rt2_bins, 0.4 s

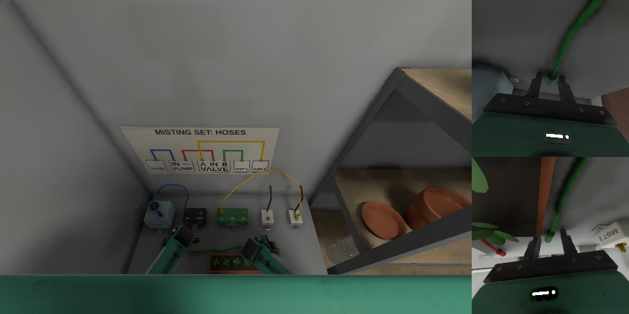R 341 -179 796, 19 -54 -82, 94 33 0, 41. L 345 331 796, -1 57 -82, -100 -1 0, 34. Base. Head 0 49. Camera 128 1 1706, 66 0 -76, 0 -100 0

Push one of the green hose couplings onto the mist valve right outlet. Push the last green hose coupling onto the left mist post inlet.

0 128 128 128 128 129 128 255 128 128 128 127 129 128 255 128 128 128 128 128
